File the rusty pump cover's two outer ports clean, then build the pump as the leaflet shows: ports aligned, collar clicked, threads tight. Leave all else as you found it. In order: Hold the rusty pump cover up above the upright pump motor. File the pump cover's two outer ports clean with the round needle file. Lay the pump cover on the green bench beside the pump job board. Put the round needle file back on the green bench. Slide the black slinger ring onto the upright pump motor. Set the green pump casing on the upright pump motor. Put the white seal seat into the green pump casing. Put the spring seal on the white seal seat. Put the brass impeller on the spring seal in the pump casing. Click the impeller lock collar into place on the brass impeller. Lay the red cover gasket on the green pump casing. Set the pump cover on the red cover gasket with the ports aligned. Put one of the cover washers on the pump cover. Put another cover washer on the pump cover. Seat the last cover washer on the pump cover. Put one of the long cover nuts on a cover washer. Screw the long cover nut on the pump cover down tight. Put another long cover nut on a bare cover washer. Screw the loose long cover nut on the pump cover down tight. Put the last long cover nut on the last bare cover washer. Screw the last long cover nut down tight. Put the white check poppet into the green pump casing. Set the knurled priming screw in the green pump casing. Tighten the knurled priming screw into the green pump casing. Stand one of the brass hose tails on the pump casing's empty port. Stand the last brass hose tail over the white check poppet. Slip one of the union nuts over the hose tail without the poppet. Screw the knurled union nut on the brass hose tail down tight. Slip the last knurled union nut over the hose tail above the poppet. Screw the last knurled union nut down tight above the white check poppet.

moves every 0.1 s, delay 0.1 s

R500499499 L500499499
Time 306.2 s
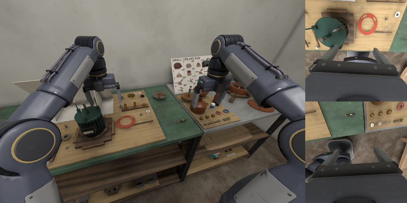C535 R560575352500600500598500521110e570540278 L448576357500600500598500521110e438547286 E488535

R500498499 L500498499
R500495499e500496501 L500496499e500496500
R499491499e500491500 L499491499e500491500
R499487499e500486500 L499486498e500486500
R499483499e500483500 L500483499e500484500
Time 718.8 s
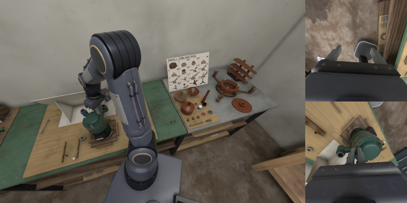C551 R423641345487598488460484410009e480535315 L364620165501600501498499600092e431538198 E424552

hold
hold
R503500500500499499510
R503500500500499499507
hold
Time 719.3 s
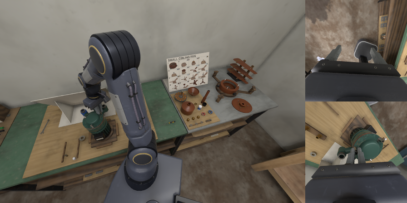C551 R423641345488598487457483411015e480535315 L364620165501600501498499600092e431538198 E424552

hold
R501500499501496501500
R500500499503478503500
R501499500505458505500
R501499500506448506500
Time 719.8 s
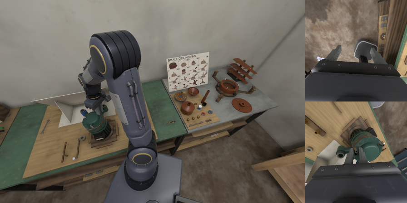C551 R423642345488599488488486402016e480535316 L364620165501600501498499600092e431539198 E424552

R501499500507446507500
R501499500506447507500
R501499499506447507500
R500499499506447507500
R501500499507446507500
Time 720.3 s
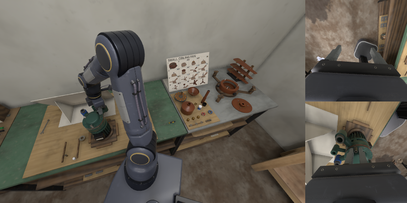C551 R423642345488598487577501436016e482536318 L364620165501600501498499600092e431539198 E424552

R501500500507446507500
R501499500506447507500
R501499500506447507500
R501499499507446507500
R501500499507446507500
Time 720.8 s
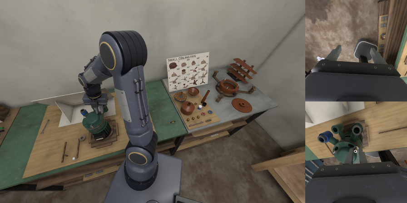C551 R423642345488598488594515530016e484536320 L364620165501600501498499600092e431539198 E424552

R501500500507446507500
R501499500507446507500
R501499499506447506500
R501499499506447506500
R500500500507446507500
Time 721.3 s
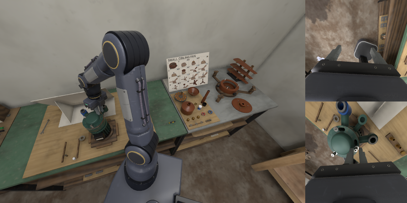C551 R423642345488598487524515596016e485537321 L364620165501600501498499600092e431539198 E424552

R501499500507446507500
R501499500507447507500
R501499500506447507500
R501500499506446507500
R501500499507446507500
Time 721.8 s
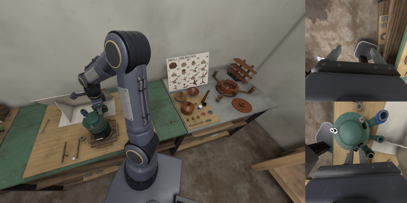C551 R423642345488598487432501573016e486537322 L364620165501600501498499600092e430539198 E424552

R501499499507446507500
R501499500507446507500
R501499500506449507500
R501500499504469504500
R501501499502489502500
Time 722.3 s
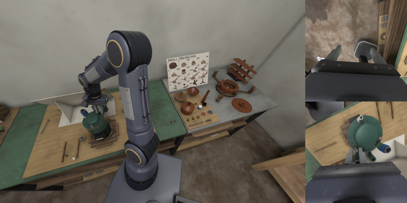C551 R423642345488598487401487495016e486537323 L364620165501600501498499600092e430539198 E424552

hold
R501500500500500500500
hold
R500500500500500500484
hold
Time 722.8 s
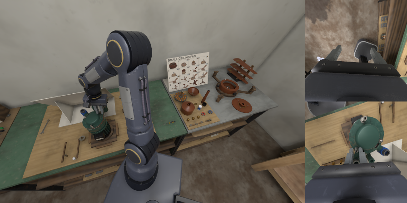C551 R423642345488599488401487493016e486538323 L364620165501600501498499600092e431539198 E424552

R501499499
hold
hold
hold
R502499499498512498500
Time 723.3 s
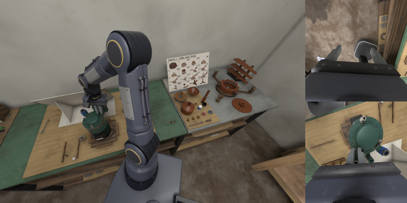C551 R423642345488598488401487493010e486538323 L364620165501600501498499600092e431539198 E424552

R502499499496532496500
R502499499494547494500
R502499499493553494500
R502499499493553493500
R502499499493553493500
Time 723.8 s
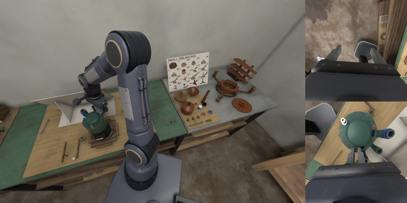C551 R423642345487598488426499567009e486537323 L364620165501600501498499600092e431539198 E424552

R502499500493552493500
R502500500493553493500
R502500500493552493500
R502500500493553493500
R502500500493552493500
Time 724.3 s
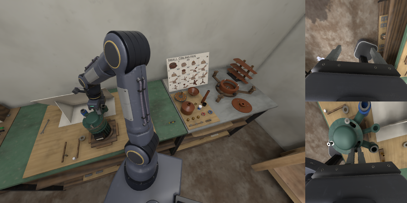C551 R423642345487599489523514596010e485537322 L364620165501600501498499600092e431539198 E424552

R502500500492553493500
R502500500492553493500
R502500500493553493500
R502500500493553493500
R502500500493553493500
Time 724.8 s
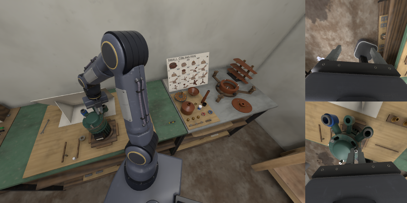C551 R423642345488599488589516542010e484536321 L364620165501600501498499600092e431539198 E424552

R502500500493553493500e494499495
R502500500493552494500
R502500501493552494500
R502500501493553493500
R503500501494554493500
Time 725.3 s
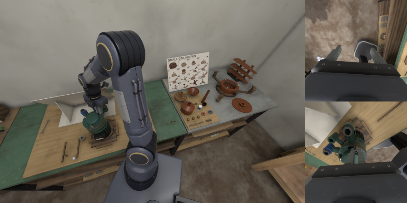C551 R423642345488598487585504447009e482536319 L364620165501600501498499600092e431538198 E424552

R503500500494553493500
R503500500493552493500
R503500500493553492500
R503500500495542493500
R502499500497521497500
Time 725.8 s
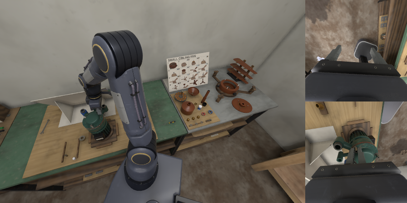C551 R423642345488599488510489401011e481535317 L364620165501600501498499600092e431538198 E424552

hold
hold
R501499500498514498500
R501499500496527496500
R501499500496532496500
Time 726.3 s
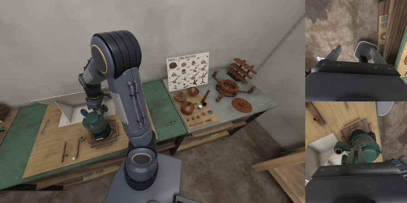C551 R423642345488598487486486402011e480535316 L364620165501600501498499600092e431539198 E424552

R501500500496530496500
R501500500498519498500
R501500501499507499500
hold
hold
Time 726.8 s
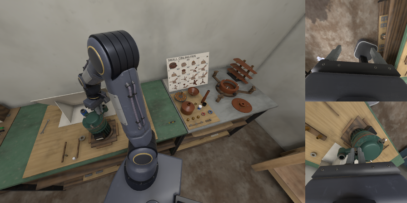C551 R423642345488599487458484411010e479535315 L364620166501600501498499600092e431539199 E424552

R500500501500500500510
R500500501500500500506
hold
R501500501500499501500
R501498499500499501507
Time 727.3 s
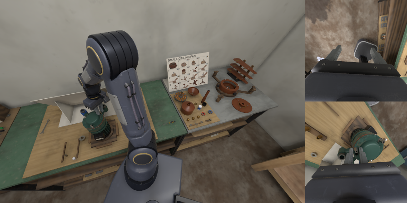C551 R423642345488599487457484411020e479535315 L364620165501600501498499600092e431539198 E424552

R500490498500498501500
R497482496501494501500
R494485494502484502500
R491493491504473502500
R488497489505467503500
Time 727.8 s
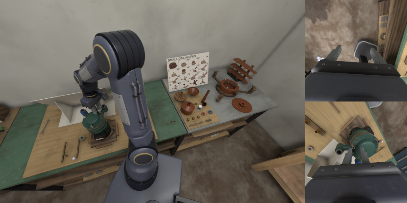C551 R420637342489599488479486403025e482535315 L364620165501600501498499600092e430539198 E424552

R486498487505465503500
R486499487505464503500
R487500487504465503500
R487499488504465504500
R487499488504465503500
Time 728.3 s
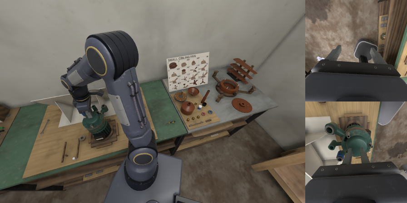C551 R413636336490599490543495410025e478535315 L364620165501600501498499600092e431539198 E424552

R487499488504464503500
R487499488504464503500
R488499489504465503500
R489499489504464503500
R487500487504465502500
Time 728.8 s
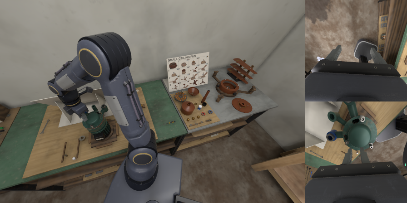C551 R405636330492599491590504456025e474536315 L364620165501600501498499600092e431539198 E424552

R484500485504464502500
R483500485504464502500
R485501486503464502500
R486504487503465502500
R486507487503464502500
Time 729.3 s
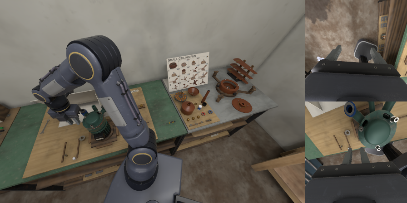C551 R397637323494600493597508521025e466538315 L364620165501600501498499600092e431538198 E424552

R486510487503463502500
R487513488503464501500
R487517488503465501500
R486519488503465502500
R486521487502464502500
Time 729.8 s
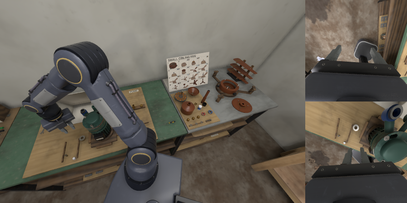C551 R389645316495600495562507578025e456542315 L364620165501600501498499600092e431538198 E424552

R487521488502464501500
R487521488503464501500
R486521488503464501500
R486521487502464501500
R486521487502464501500
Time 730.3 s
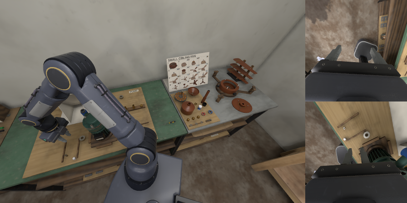C551 R381657309497600497500503600025e444550317 L364620165501600501498499600092e431538198 E424552

R487521488502464500500
R487521488502464500500
R487521488501464501500
R486521487501464501500
R486522487502464500500
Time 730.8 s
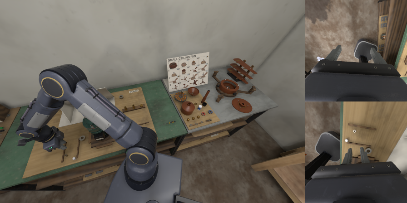C551 R373669303498600498438501578025e433560318 L364620165501600501498499600092e431538198 E424552

R486522488502464500500
R487520489501466500500
R489517490501470500500
R492514491501477500500
R494510494500483500500
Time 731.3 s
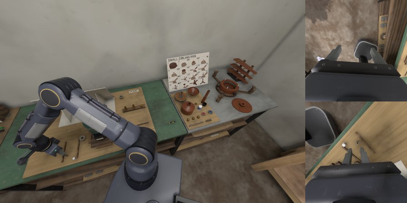C551 R367679297500600500405500532025e425572318 L364620165501600501498499600092e431538198 E424552

R497505497500491500500
R500501500500497500500
R501499500
hold
R501501500
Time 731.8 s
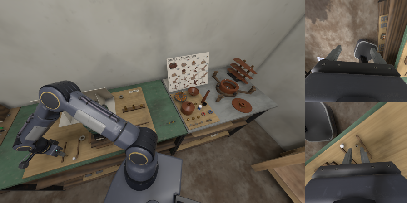C551 R365681296500600500403500523025e423573318 L364620165501600501498499600092e431538198 E424552

R501510500
R501520500
R500523500
R500520500
R501515500
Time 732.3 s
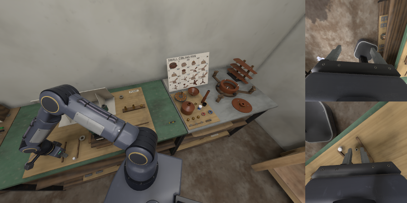C551 R365690296500600500403500524025e420579317 L364620165501600501498499600092e431538198 E424552

R501512500
R501506500
R501502500
hold
R501499500500500500475
hold
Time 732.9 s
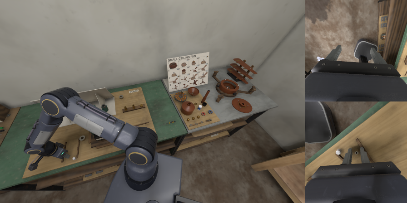C551 R365693296500600500403500524025e419581317 L364620165501600501498499600092e431538198 E424552

hold
hold
hold
hold
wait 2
R502489502500501500500
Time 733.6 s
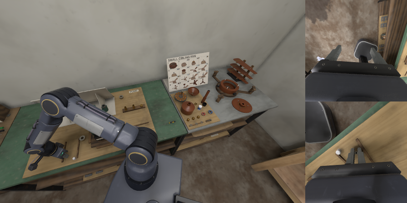C551 R365693296500600500403500524009e419581317 L364620165501600501498499600092e431538198 E424552

R504477505500503500500
R510468512500510501500
R518464519500518500500
R521463524500522500500
R522461526500523499500
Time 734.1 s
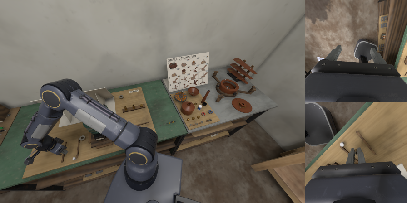C551 R370679302500600500409500541009e429567321 L364620165501600501498499600092e431538198 E424552

R523461527500524499500
R523462527500524499500
R523461527500524500500
R523460527500523500500
R523461527500523500500
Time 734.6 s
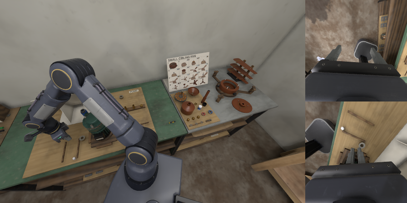C551 R382659317500600500436500576009e447552324 L364620165501600501498499600092e431538198 E424552

R522462526500523499500
R522461527500525499500
R522463526499526500500
R522470525500523500500
R521478523500518499500
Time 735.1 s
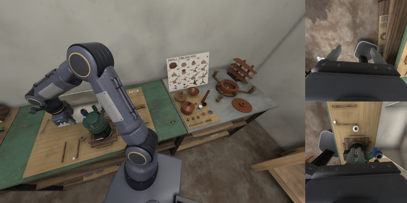C551 R393639331499600499476500597009e464543324 L364620165501600501498499600092e431538198 E424552

R517488520500515499500
R512496515500513500500
R507500508500508500500
hold
hold
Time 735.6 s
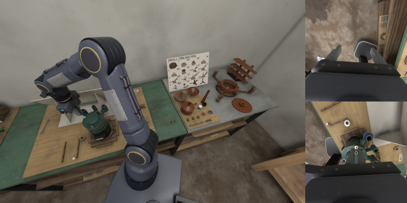C551 R400635338500600499498501600009e468541324 L364620165501600501498499600092e431538198 E424552

hold
R503508500
R504515500
R503515500
R502510500
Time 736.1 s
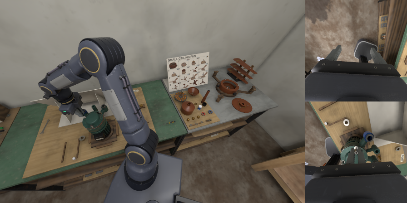C551 R400639339500600499498501600009e467542325 L364620165501600501498499600092e431538198 E424552

R502507500
R501505500
hold
hold
R501499500
